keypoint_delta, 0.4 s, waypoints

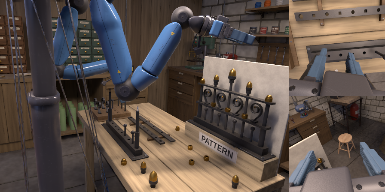R 339 -5 778, 95 29 -12, -13 0 -99, 94. L -124 373 1317, 22 97 5, 21 0 -98, 42. Base. Camera 573, 1 25 97, 100 -3 0

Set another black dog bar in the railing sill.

R500500500 L485485600510502537455501510 B500500500
